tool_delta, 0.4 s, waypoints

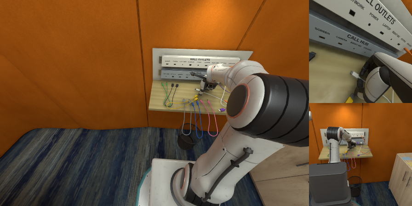R 364 542 606, -1 100 5, 52 -4 86, 3, tips 24 48 154, 26 85 156, 9 62 106, -14 57 94, -30 55 84. Base. Camera 1419, 0 74 67, 100 0 0

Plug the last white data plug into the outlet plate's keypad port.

R499500502500500501497t500504501i500494500m500500500r500500500l500500500 B500500500
